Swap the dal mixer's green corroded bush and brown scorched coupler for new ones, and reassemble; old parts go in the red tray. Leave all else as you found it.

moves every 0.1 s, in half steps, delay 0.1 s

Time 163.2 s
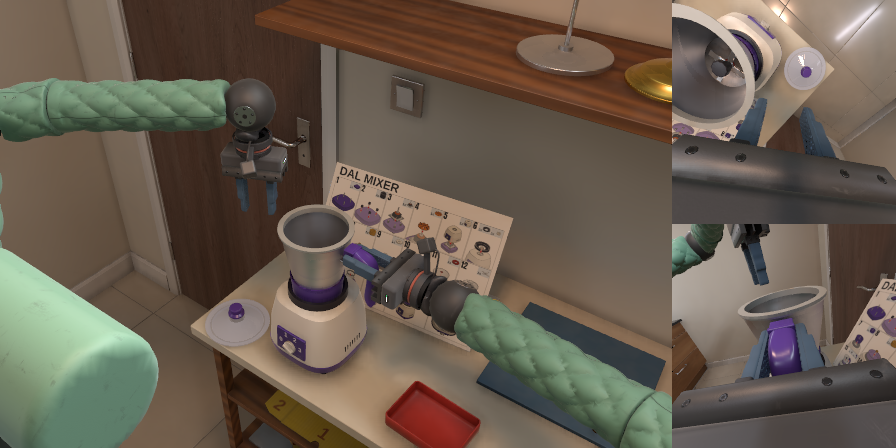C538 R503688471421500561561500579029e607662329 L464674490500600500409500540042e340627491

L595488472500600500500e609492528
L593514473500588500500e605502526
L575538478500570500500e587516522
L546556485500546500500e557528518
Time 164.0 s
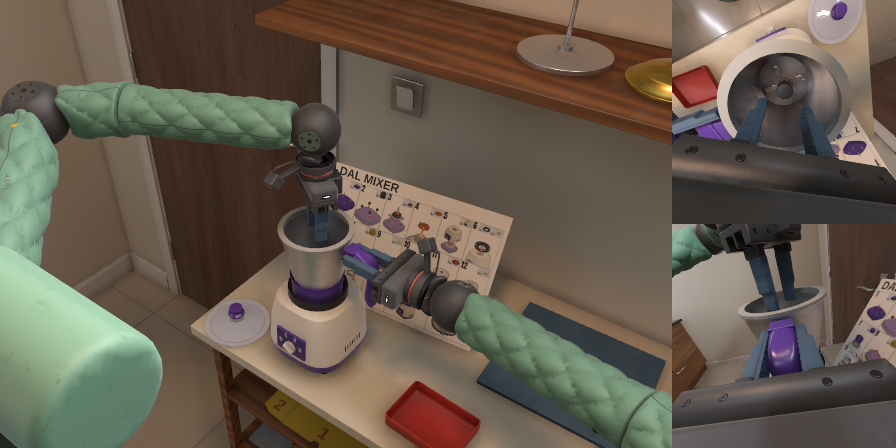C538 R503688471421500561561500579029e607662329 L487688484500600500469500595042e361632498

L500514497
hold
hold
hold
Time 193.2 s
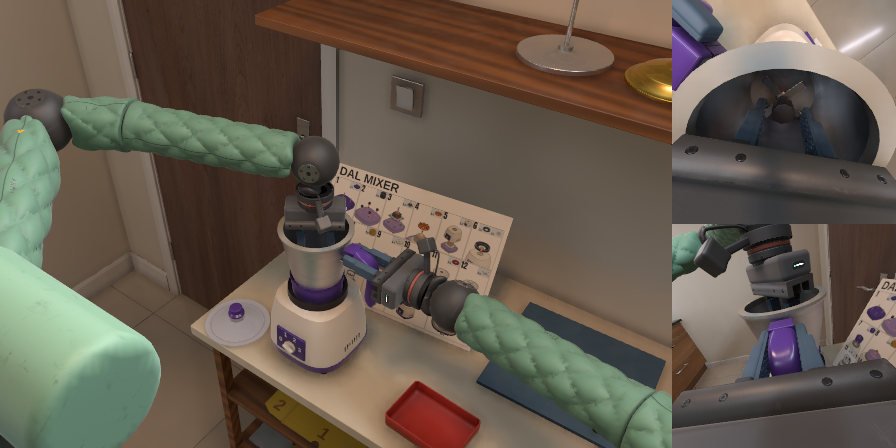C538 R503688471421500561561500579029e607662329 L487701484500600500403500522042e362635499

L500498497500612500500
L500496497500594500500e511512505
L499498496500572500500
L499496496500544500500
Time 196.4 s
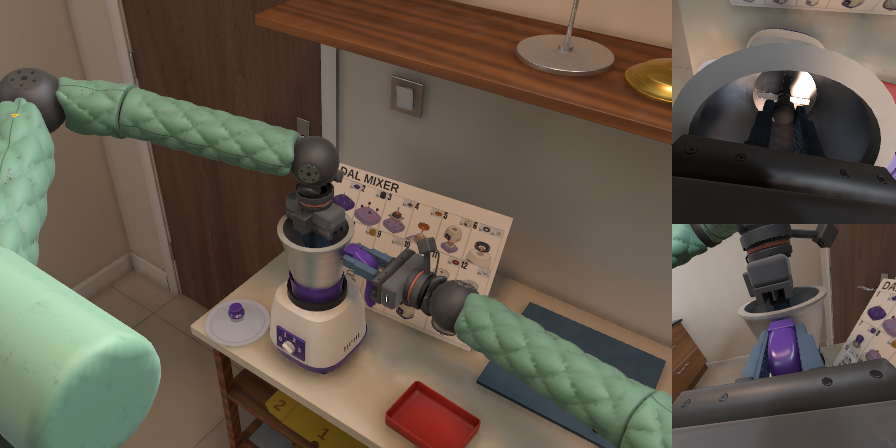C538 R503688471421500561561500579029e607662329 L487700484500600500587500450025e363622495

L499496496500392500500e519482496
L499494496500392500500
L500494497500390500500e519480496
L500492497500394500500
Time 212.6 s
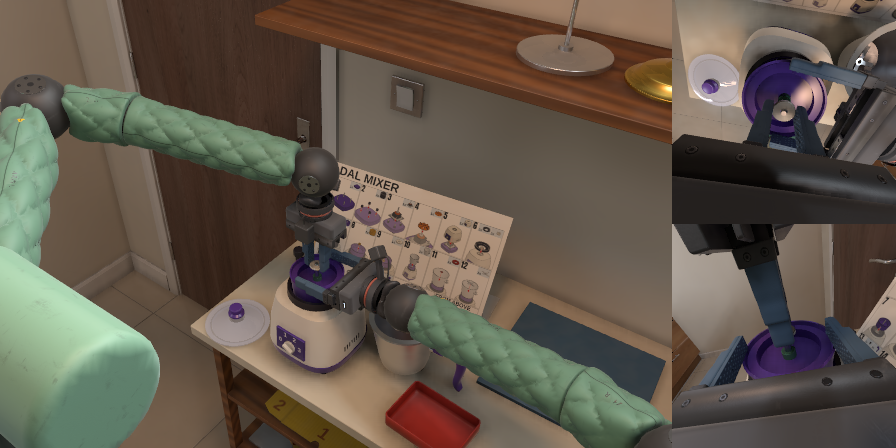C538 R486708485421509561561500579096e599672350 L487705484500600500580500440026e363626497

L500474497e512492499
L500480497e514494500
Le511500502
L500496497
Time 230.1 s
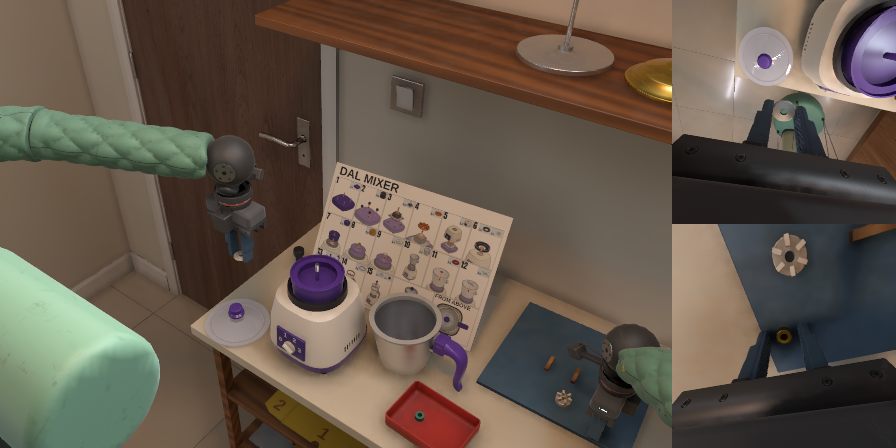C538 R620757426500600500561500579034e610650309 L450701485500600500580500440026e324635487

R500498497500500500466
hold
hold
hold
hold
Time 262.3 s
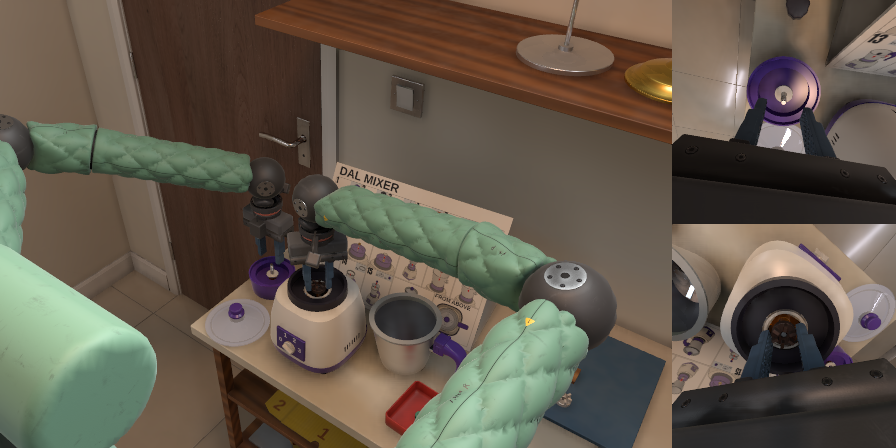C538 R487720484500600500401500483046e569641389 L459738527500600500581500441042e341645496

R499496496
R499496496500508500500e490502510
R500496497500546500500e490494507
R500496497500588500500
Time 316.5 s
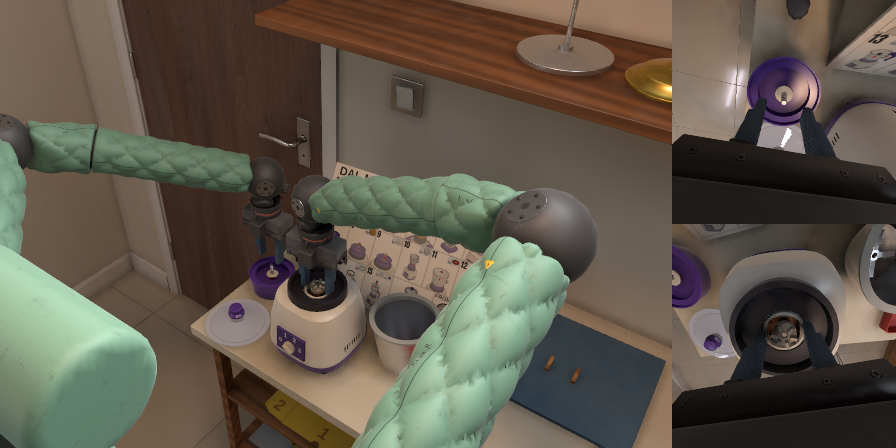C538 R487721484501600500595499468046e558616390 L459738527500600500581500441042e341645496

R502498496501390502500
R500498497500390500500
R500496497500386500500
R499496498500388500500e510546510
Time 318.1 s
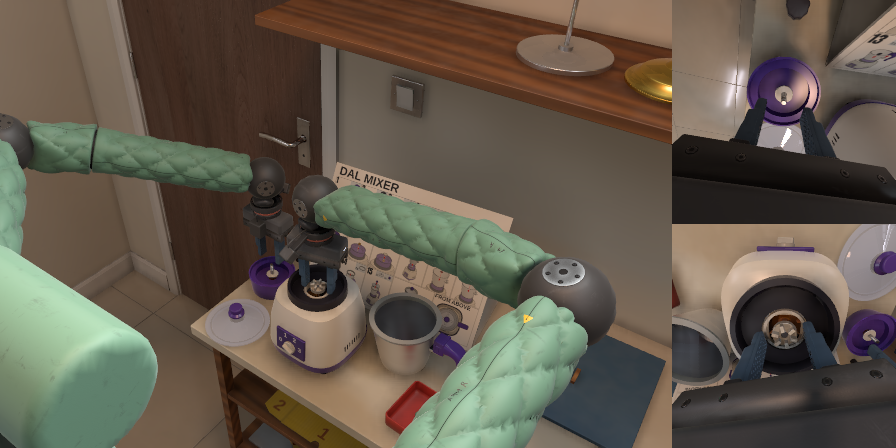C538 R488721484500600500403500523046e569641389 L459738527500600500581500441042e341645496

R498498497500434500500
R500496497500466500500
R500496497500488500500
hold
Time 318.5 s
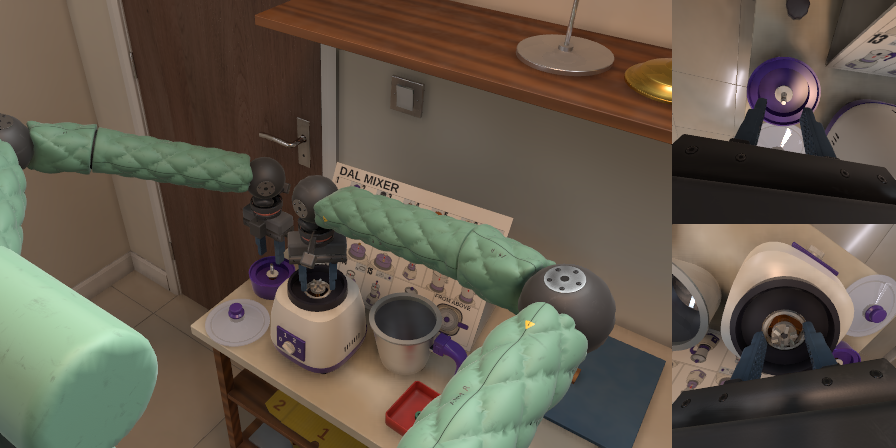C538 R487721484500600500400500491046e569643389 L459738527500600500581500441042e341645496

R499498496500500500460
R500498497500502500460
R500496497502502499460
R500496497502500499467
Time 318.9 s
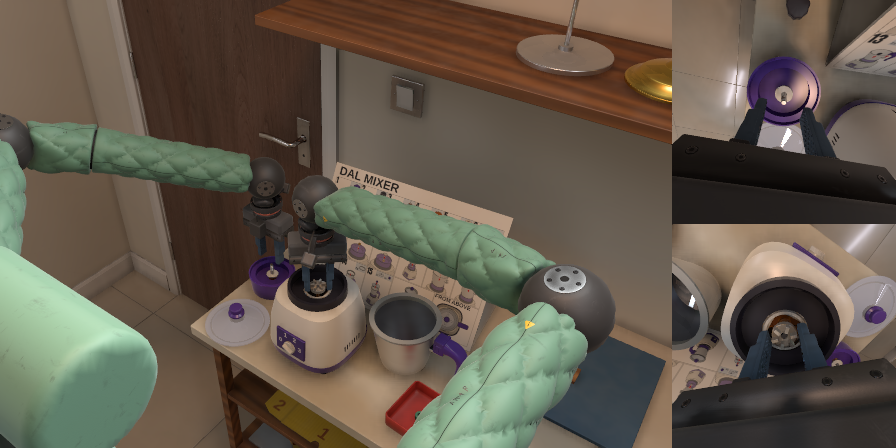C538 R487721484500600500400500492029e569643389 L459738527500600500581500441042e341645496

R500496497500506500500
R500496497500544500500e490500510
R500496497500584500500
R500496497500602500500
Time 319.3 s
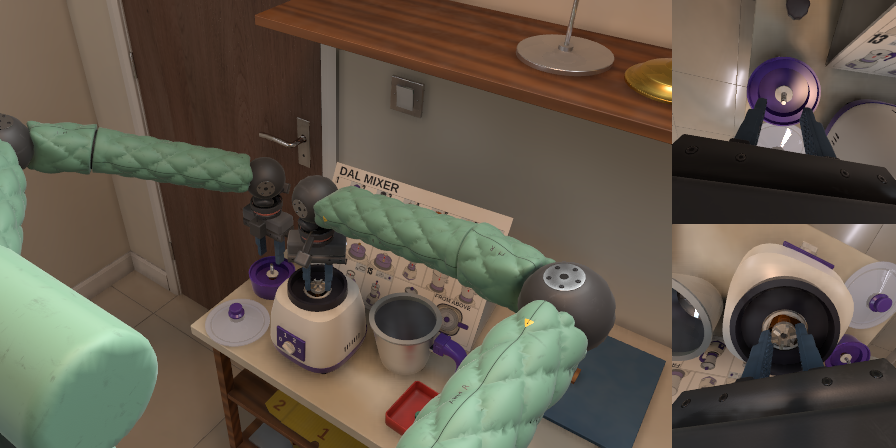C538 R487721484500600500402500522029e569641389 L459738527500600500581500441042e341645496

R500496497500606500500e489490508
R500496497500606500500
R500496497502606499500
R500496497502606499500e487490509
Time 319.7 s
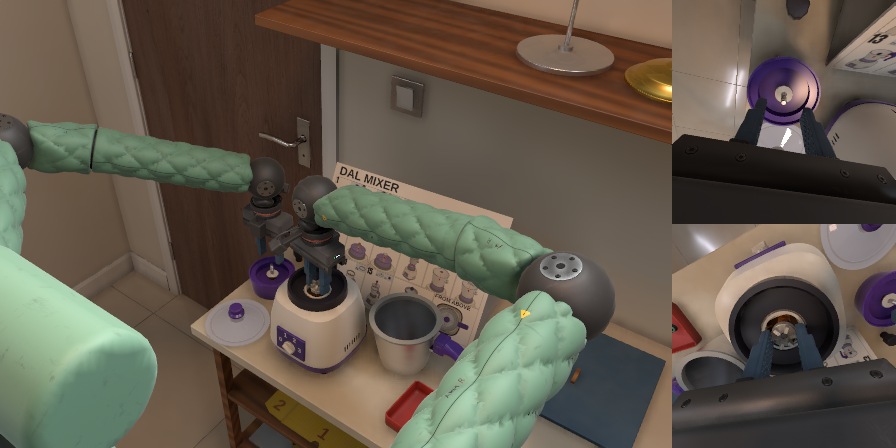C538 R487721484500600500446500584029e567637389 L459738527500600500581500441042e341645496

R500496497500606500500
R500496497500608500500e486484508
R502496496500606500500
R500496497500606500500
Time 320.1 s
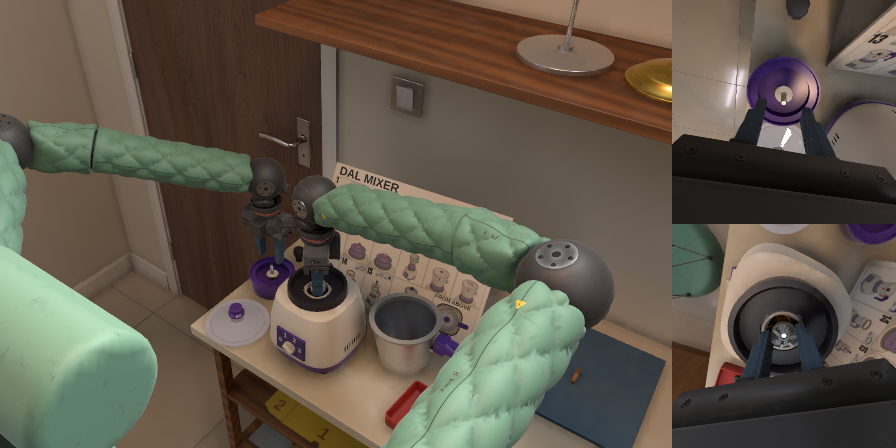C538 R487721484500600500521500598029e566631389 L459738527500600500581500441042e341645496

R499496496500606500500
R499496496500606500500e481482511
R499496496500604500500
R499496496500606500500
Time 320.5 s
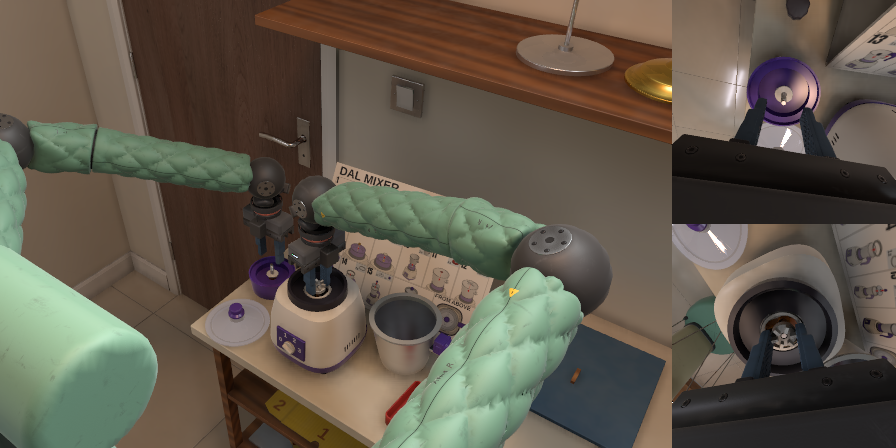C538 R487721484500600500584500555029e563625389 L459738527500600500581500441042e341645496

R499496496500606500500e478482511
R499496496500606500500
R499496496500606500500
R499496496500604500500e473480514
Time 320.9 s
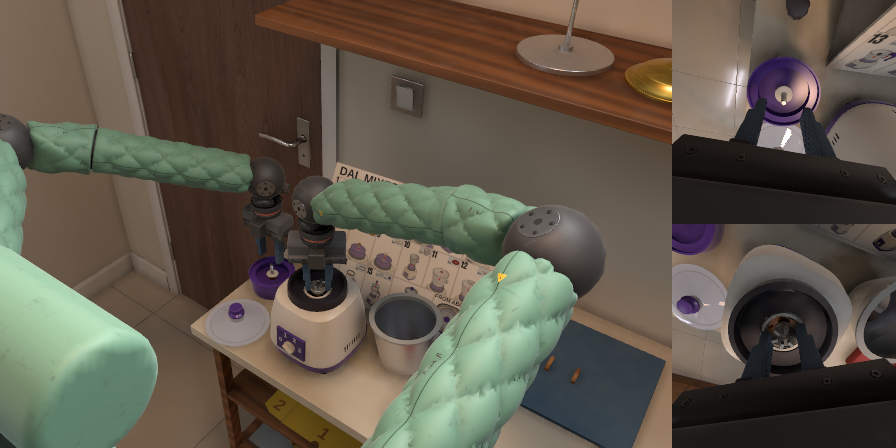C538 R487721484500600500595500470029e559618389 L459738527500600500581500441042e341645496

R499496496500604500500
R499498496500608500500
R499498496500608500500e464476516
R499498496500606500500
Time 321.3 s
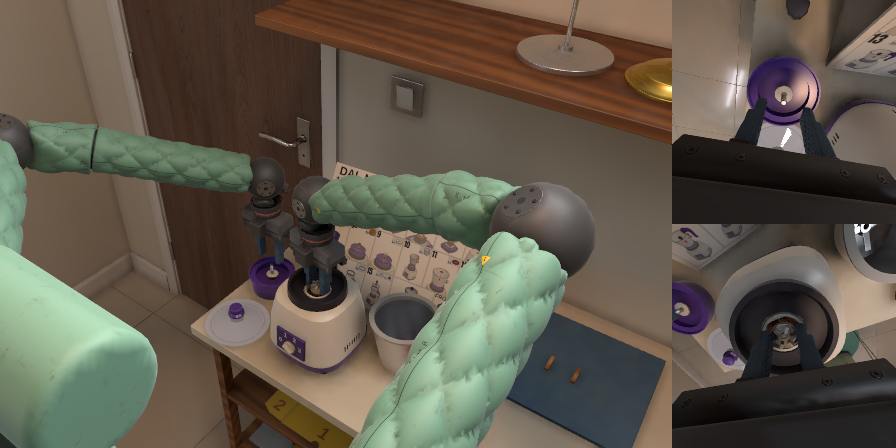C538 R487721484500600500547500412029e554610390 L459738527500600500581500441042e341645496

R499498496500606500500
R499498496500608500500
R499498496500600500500
R499498496500562500500
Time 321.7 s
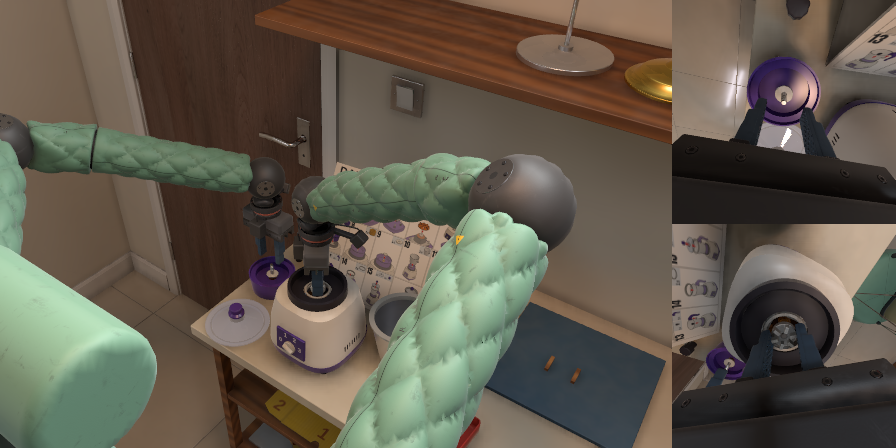C538 R487721484500600500482500402029e546601390 L459738527500600500581500441042e341645496

R499498496500524500500
hold
hold
R499498496500500500517
hold
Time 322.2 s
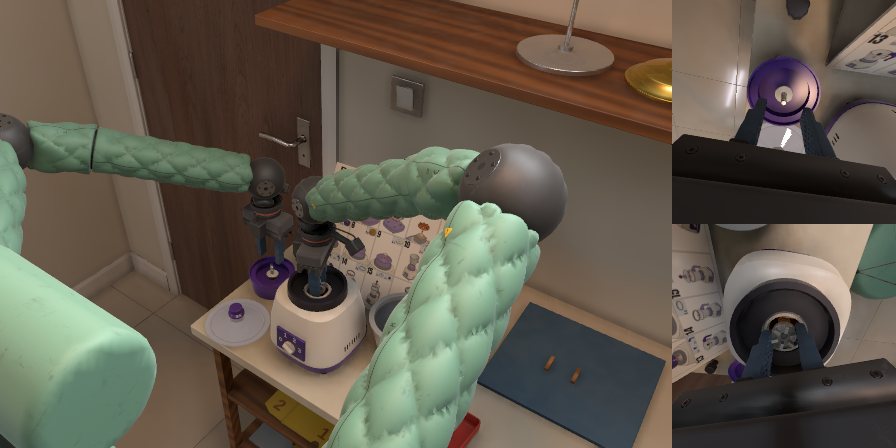C538 R487721484500600500472500404029e545600390 L459738527500600500581500441042e341645496

hold
hold
R500496497500492500500
R500496497500454500500
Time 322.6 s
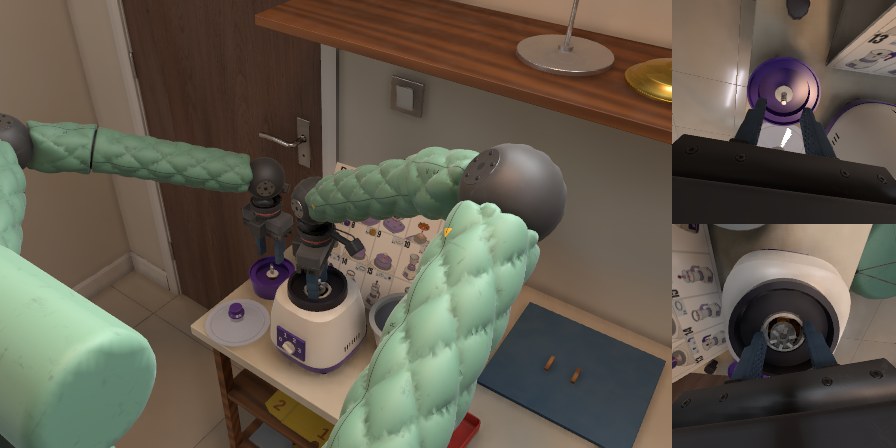C538 R487721484500600500474500404046e545600390 L459738527500600500581500441042e341645496

R500496497500414500500e530552511
R503498498500392500500
R502496499501390502500
R500496497501388502500
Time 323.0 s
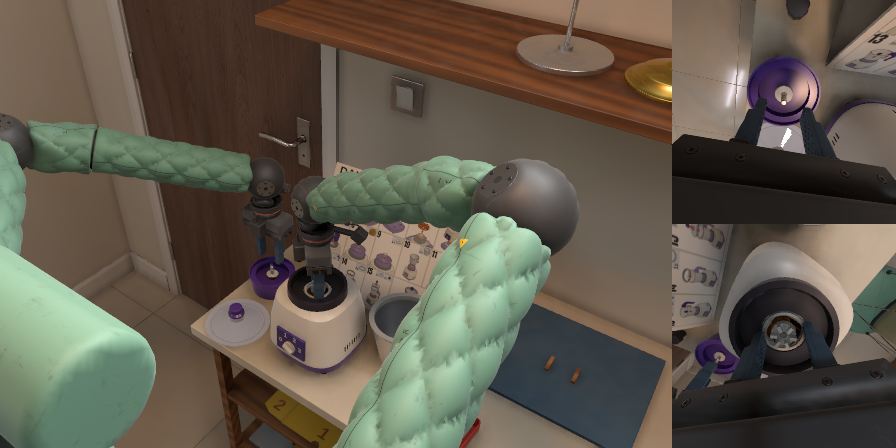C538 R487721484500600500534500406046e553609390 L459738527500600500581500441042e341645496

R499496496502392499500e524554510
R499498496502388499500
R498498497500388500500
R500498497500390500500e517554510
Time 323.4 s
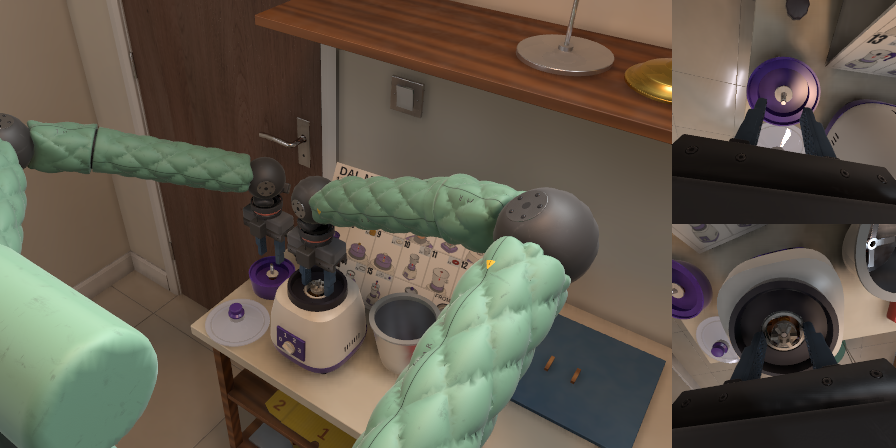C538 R487721484500600500591500459046e559618390 L459738527500600500581500441042e341645496

R500498497500388500500
R500496497500390500500
R502498496500390500500e511548509
R502496496500388500500
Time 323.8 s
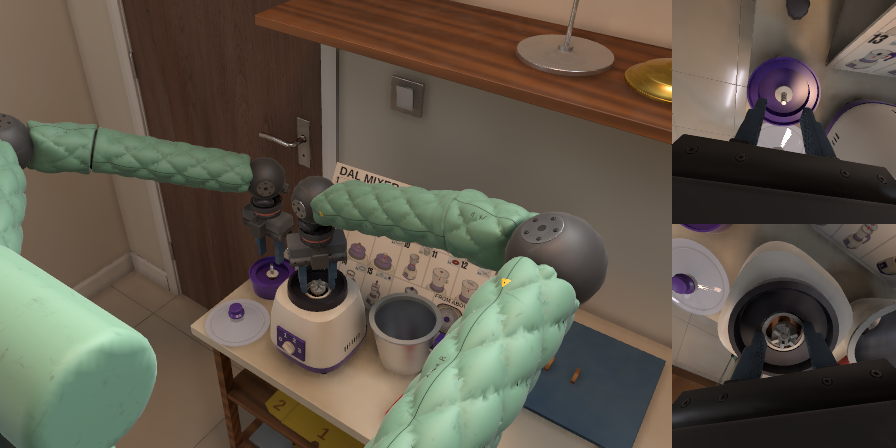C538 R487721484500600500592500538046e563625389 L459738527500600500581500441042e341645496

R499496496500390500500
R500498497500390500500e507544510
R500498497501388502500
R500498497500388500500e503540510
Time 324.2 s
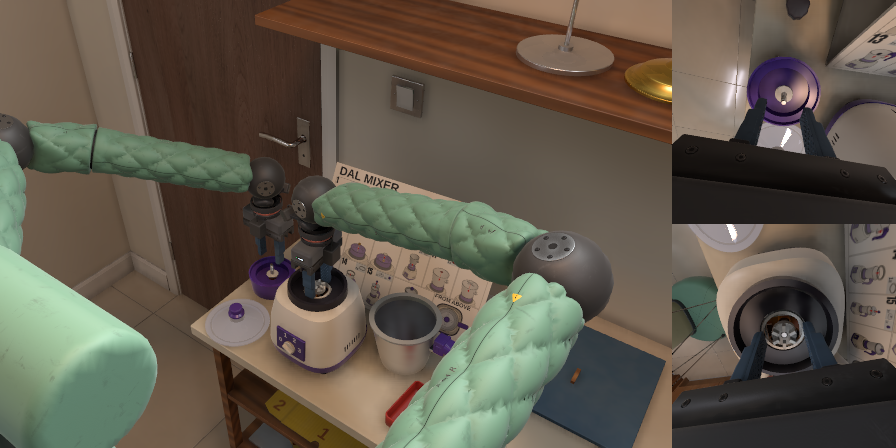C538 R487721484500600500535500594046e566632389 L459738527500600500581500441042e341645496

R500498497500392500500
R499496498500388500500e500534510
R500496497500390500500
R500496497500390500500
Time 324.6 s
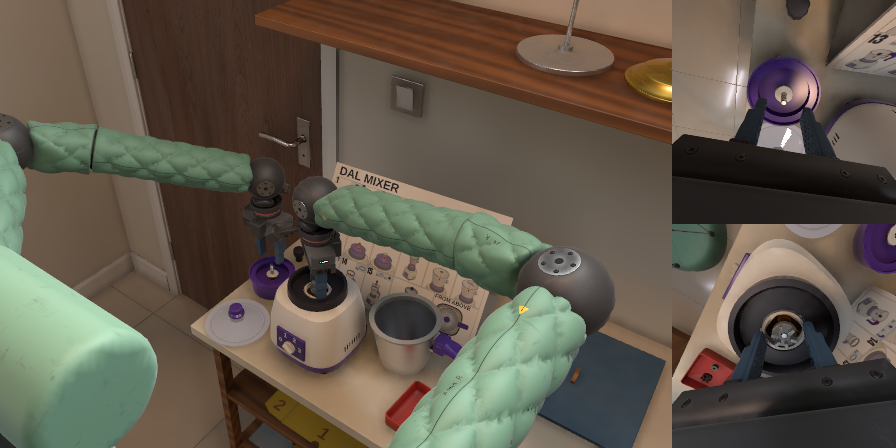C538 R487721484500600500457500590046e567637389 L459738527500600500581500441042e341645496

R499498496500388500500e502532506
R500496497501388502500
R500498497500394500500
R500498497500412500500
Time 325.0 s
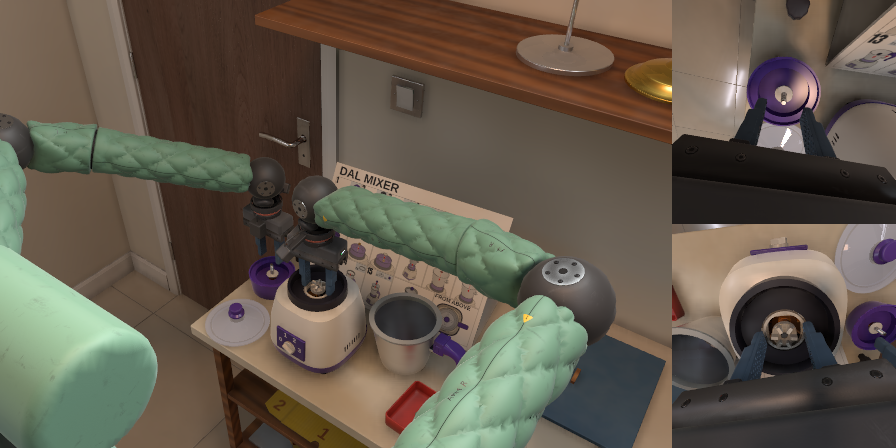C538 R488721484500600500405500531046e569642389 L459738527500600500581500441042e341645496

R498496497502436499500e493516510
R499496496502466499500
R499496496500488500500
R500496497
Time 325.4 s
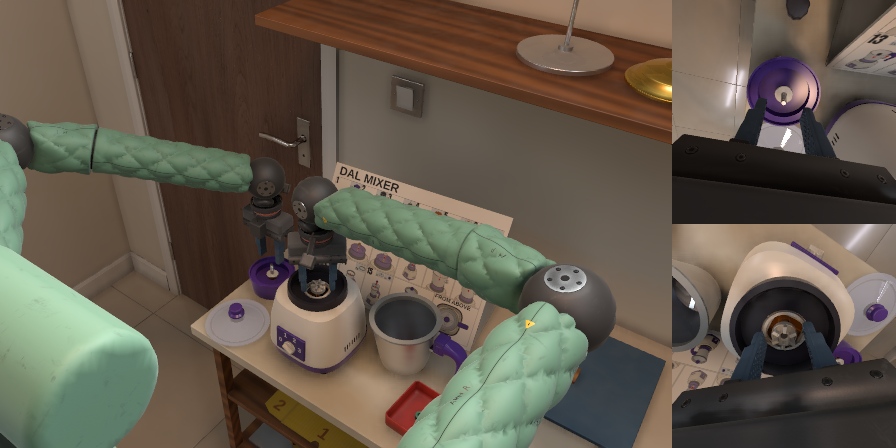C538 R487721484500600500400500492046e569642389 L459738527500600500581500441042e341645496

R500498497500500500460
R500498497500500500460
R500498497500500500460
R500496497500500500460
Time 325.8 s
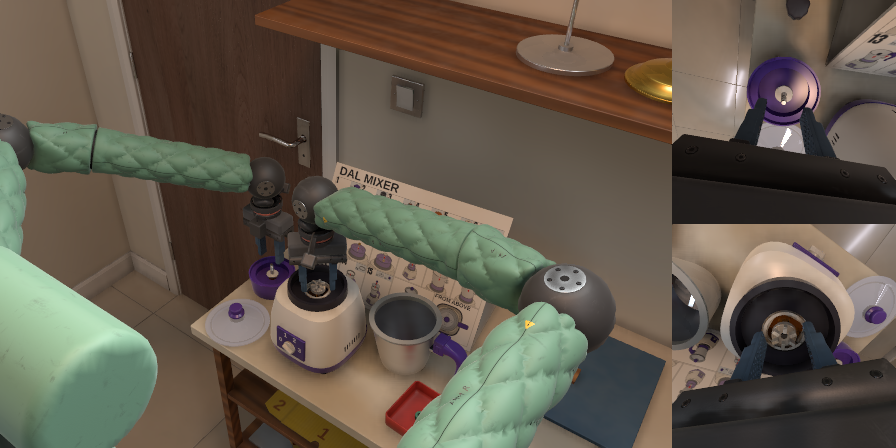C538 R487721484500600500400500491032e569643389 L459738527500600500581500441042e341645496

R500496497500500500490
R500496497500500500490
R500496497500508500490
R500496497500544500500
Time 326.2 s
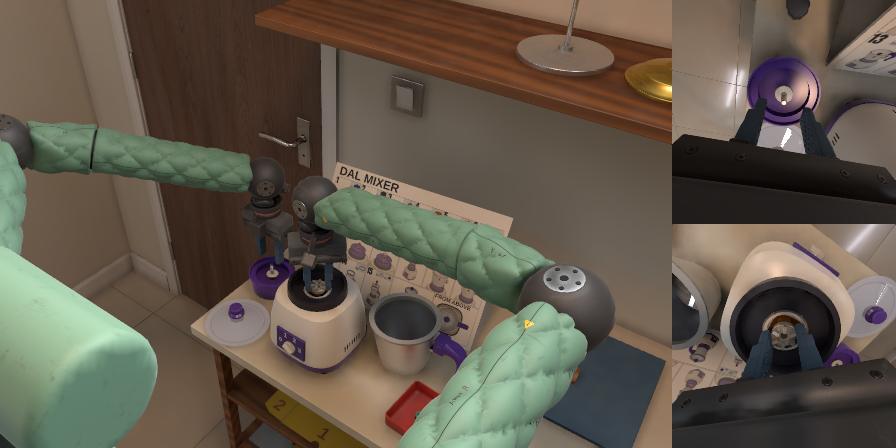C538 R487721484500600500400500493029e569643389 L459738527500600500581500441042e341645496

R500496497500584500500
R500496497500604500500e490490507
R500496497500606500500
R500496497500606500500
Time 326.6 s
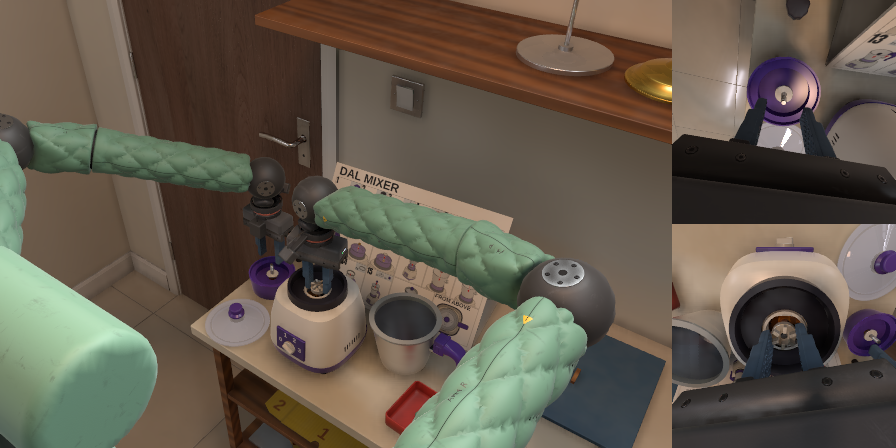C538 R487721484500600499418500557029e568639389 L459738527500600500581500441042e341645496

R500496497500606500500
R500496497500608500500e487490509
R500496497500606500500
R500496497500608500500
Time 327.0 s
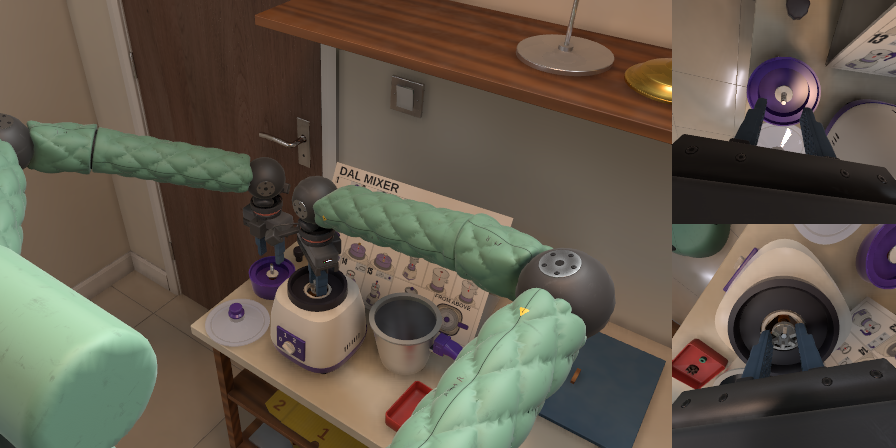C538 R487721484500600500483500599029e567635389 L459738527500600500581500441042e341645496

R502496496500604500500e486484508
R501496494500606500500
R499498496500606500500
R499496496500608500500
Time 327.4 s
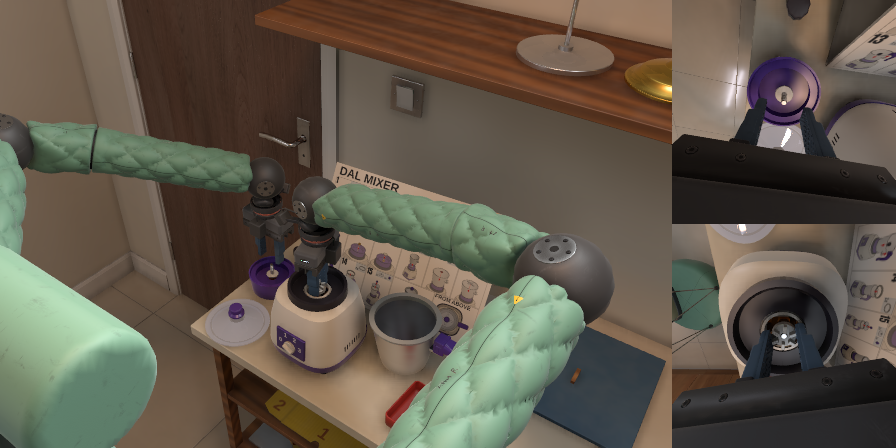C538 R487721484500600500556500583029e565629389 L459738527500600500581500441042e341645496

R499498496500608500500e479484512
R499498496498608501500
R499498496498608501500
R499498496500606500500e478480511
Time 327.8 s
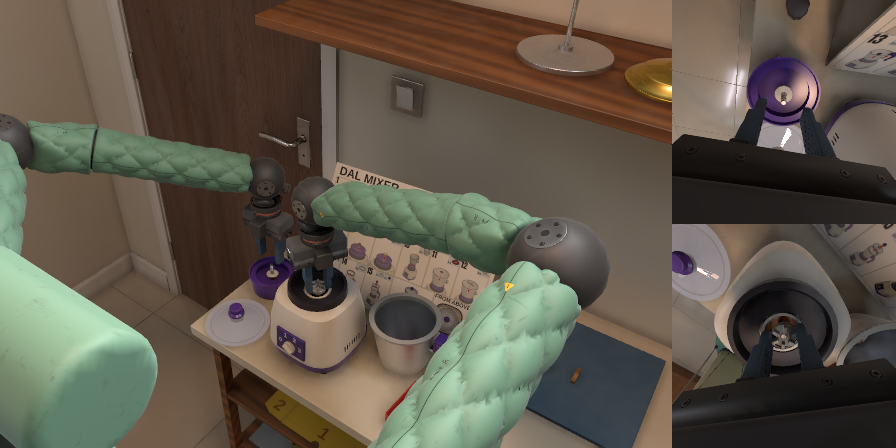C538 R487721484501600500598499519029e562623389 L459738527500600500581500441042e341645496

R499498496501608502500
R499498496500606503500
R499498496500606503500e474478511
R499498496501608502500
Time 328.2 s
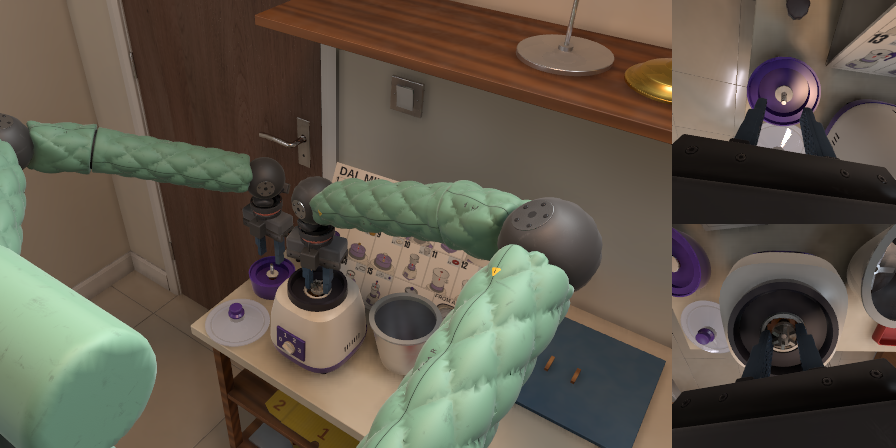C538 R487721484500600500583500444029e557615390 L459738527500600500581500441042e341645496

R499498496500606500500
R499498496500608500500
R498498497500604500500
R498498497501606502500
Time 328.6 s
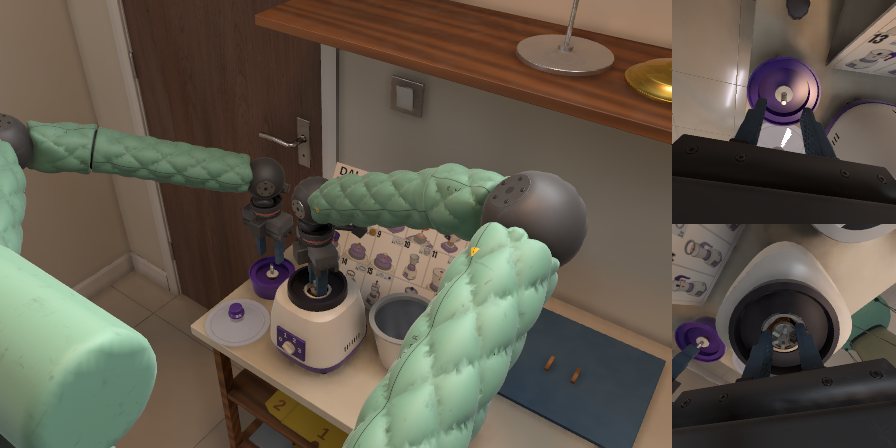C538 R487721484500600500520500402029e551607390 L459738527500600500581500441042e341645496

R499498496501600502500
R502496496500566500500
hold
hold
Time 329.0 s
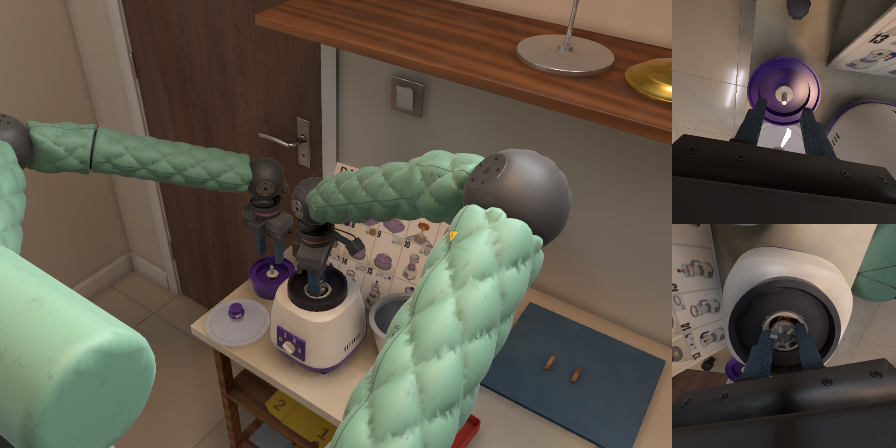C538 R487722484500600500473500404029e546601390 L459738527500600500581500441042e341645496

hold
R502496496499502498518
hold
R502496496500502500500
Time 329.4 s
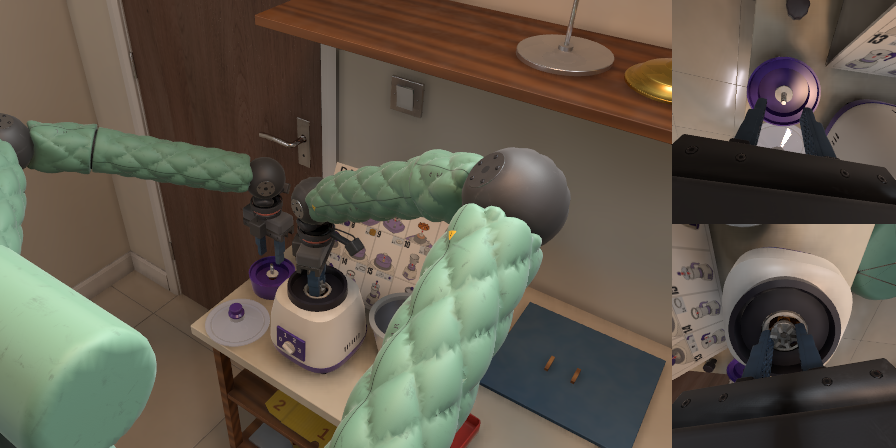C538 R487722484500600500473500404039e546601390 L459738527500600500581500441042e341645496

hold
hold
hold
hold
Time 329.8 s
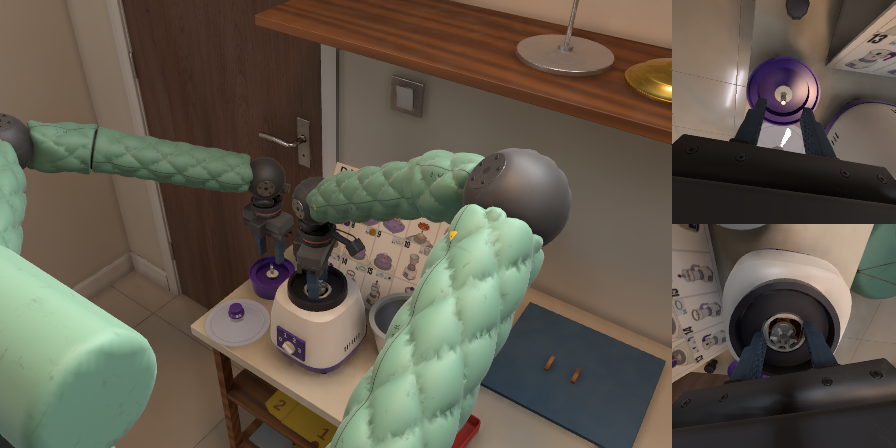C538 R487721484500600500472500404046e546601390 L459738527500600500581500441042e341645496

hold
hold
R499484496 L500506497
R501468494 L499516496
R505456494 L499524496
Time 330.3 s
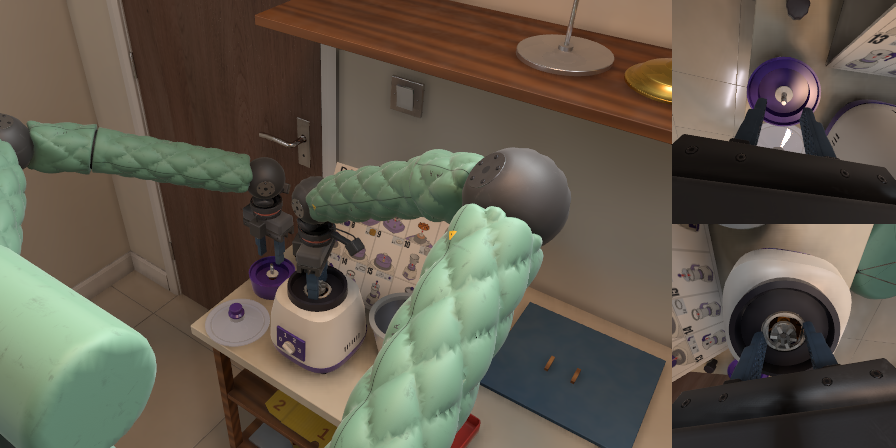C538 R487720484500600500472500404046e546600389 L459739527500600500581500441042e342646496

R515452490500498500513 L500524497
R539460479500478500500 L500524497
R564472466500454500500 L500518497
R575486461499434498500 L502516496
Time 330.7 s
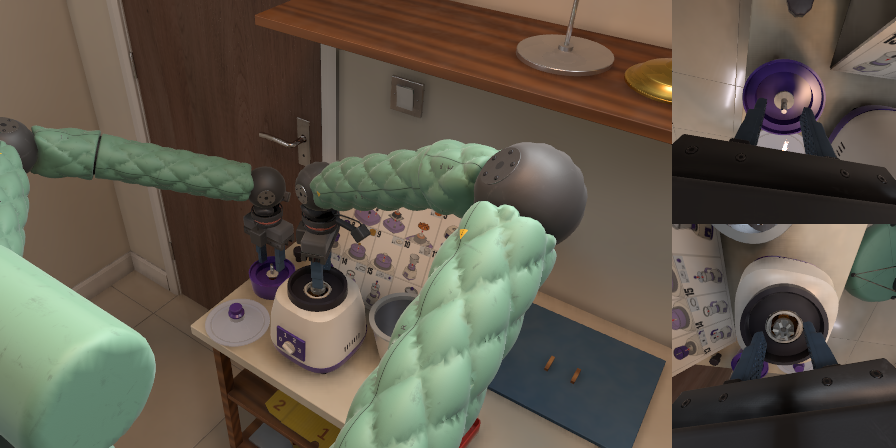C538 R493711481500600500483500401058e554598382 L459745527500600500581500441042e343648497

R572496463501420494500 L502516496
R564502469504412488500e544526476 L500518497
R557502474508414480500 L497516500
R554500476513414476500 L496512498
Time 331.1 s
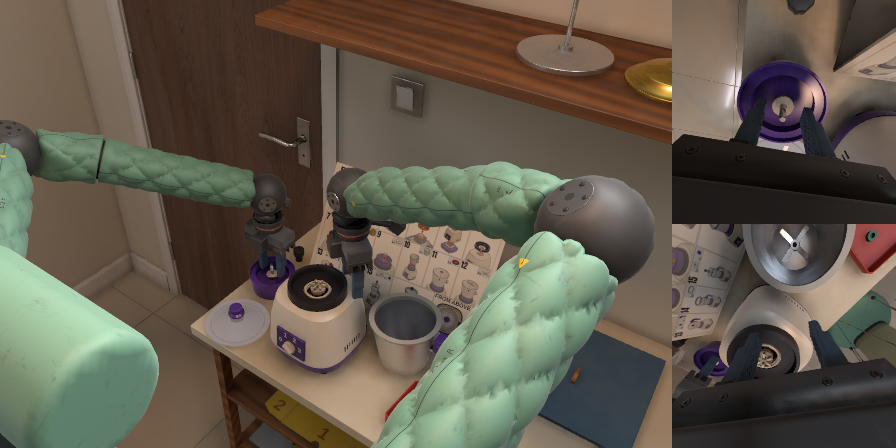C538 R509711474507600505547501412059e565600373 L459750527500600500581500441042e343650497

R551500478517414478500 L498506497500502500460
R552502480523414481500 L501500494500502500460
R549504482527416483500e554520445 L502496496501500502460
R547504484530416486500e564530435 L502496496501500502470
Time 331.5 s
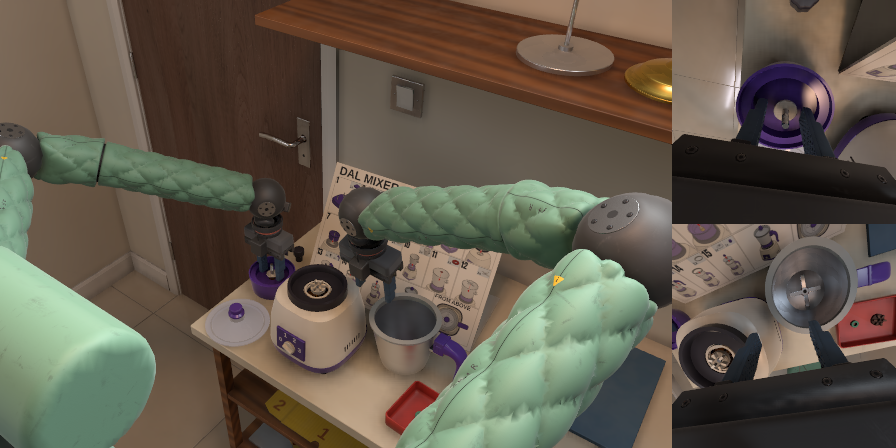C538 R519712471513596523587501450059e575601360 L459751527500600500580500440027e344650497

R543502484533416491500e573548426 L500496497500500500500
R539504482537418496500e583568414
R535504480537422501500e581578410
R529502482532436507500e568576422
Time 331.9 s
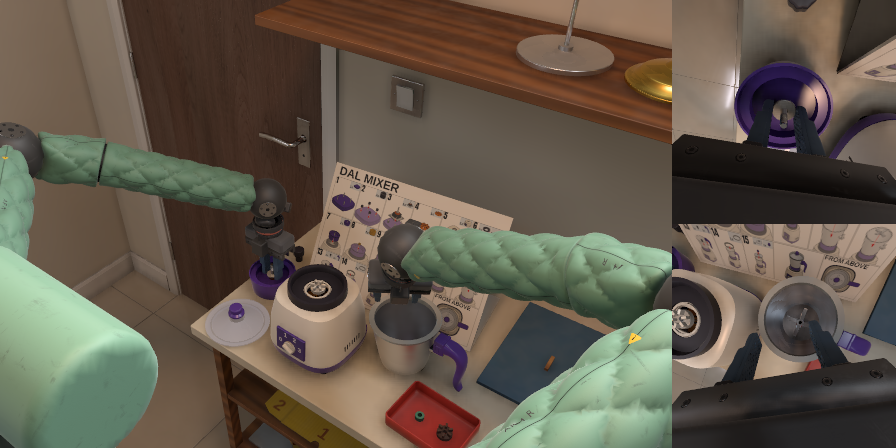C538 R527713468496587549600500509059e592611340 L459751527500600500580500441026e343650497

R522502487526448509500e555578439
R518500487524454510500e555608443
R520500486523458511500e559636438
R522502482521462512500e551648441
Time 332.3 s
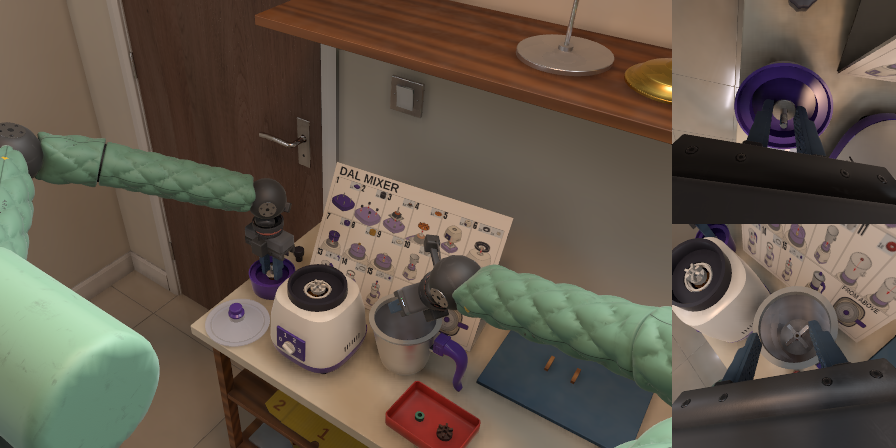C538 R533714465467574558587501549059e604630325 L459751527500600500580500441026e343650497

R522504482520464515500e538646451
R522502482520464515500 L500496497
R520502481522466517500
R527504479522472521500
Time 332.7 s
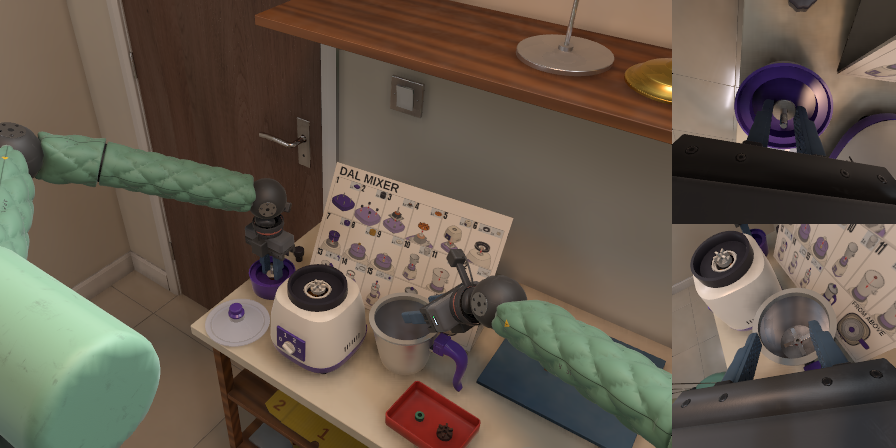C538 R537715462447563557574500568059e611658312 L459751527500600500580500441026e343650497

R533506477522480524500e504618460
R536506474523482525500e499598464
R542508473526486530500e494596465
R560516467532492538500e489608454
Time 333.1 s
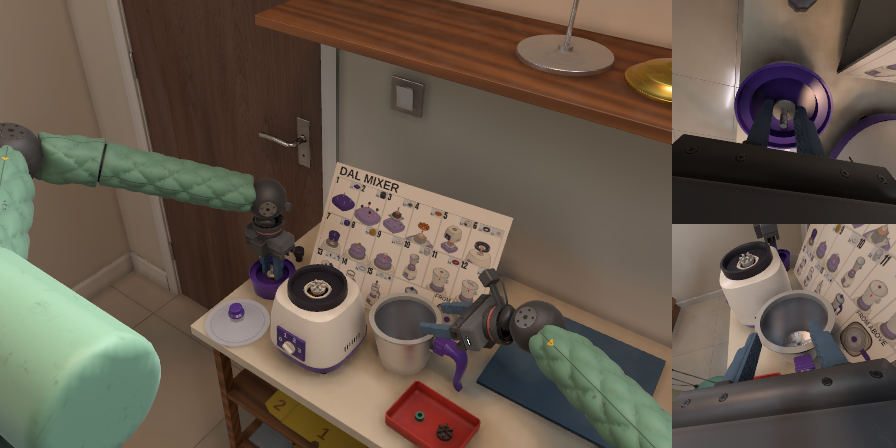C538 R544717457429542557563500578059e611679301 L459751527500600500580500441026e343651497

R574526462535496542500e484610450
R579544459529500538500e480606458
R568556464523500528500
R538558478
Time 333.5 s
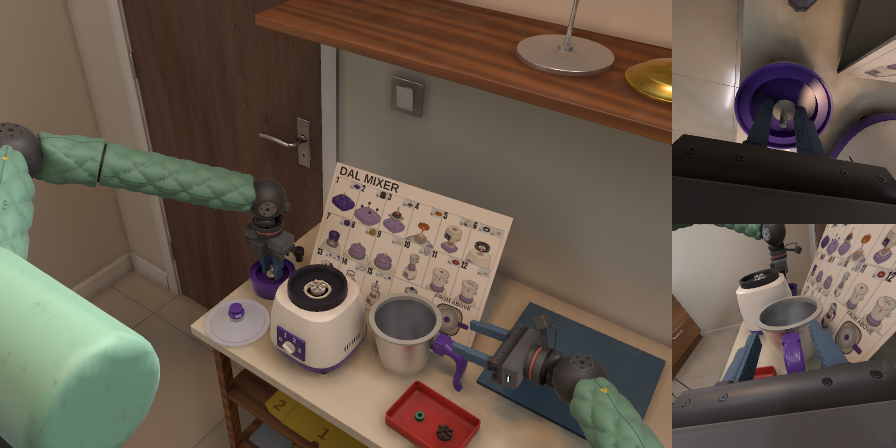C538 R560724450421509561561500579059e608699290 L459751527500600500580500441026e343650497

R510550493503500505500
R494530502
R493518500
hold
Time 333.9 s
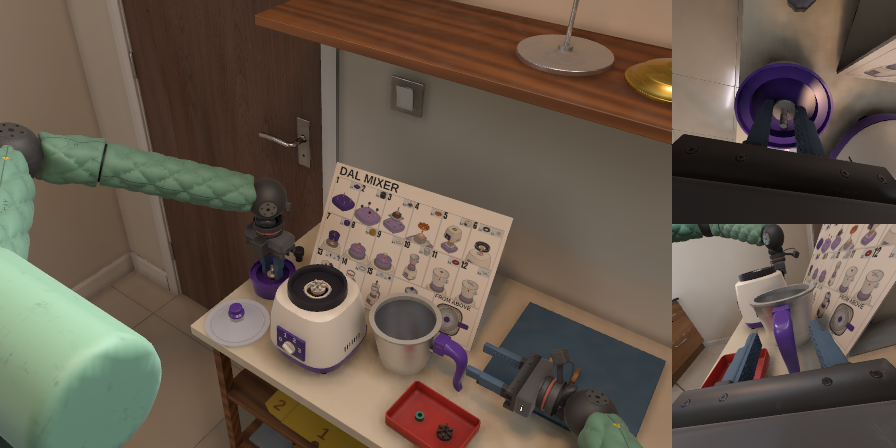C538 R563734449421504561561500579059e606705290 L459751527500600500580500441026e343650497

hold
R499498498
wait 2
R497498500 L499496498
hold
